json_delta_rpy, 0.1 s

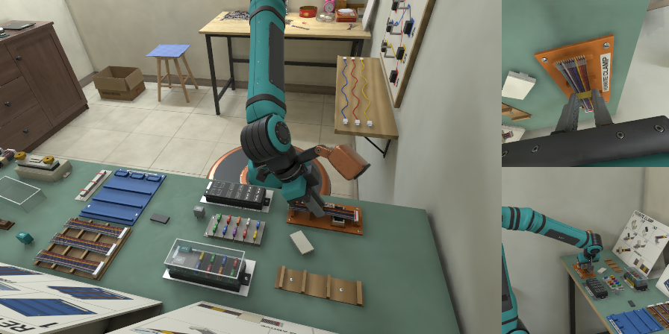R 543 66 33, 17 55 -82, -96 30 0, 22. Camera 984 -106 560, -75 2 -66, 7 100 -4

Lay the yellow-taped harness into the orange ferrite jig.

{"arm": {"position": {"x": 0.1, "y": 0.3, "z": -2.2}, "grip": 0.00}}
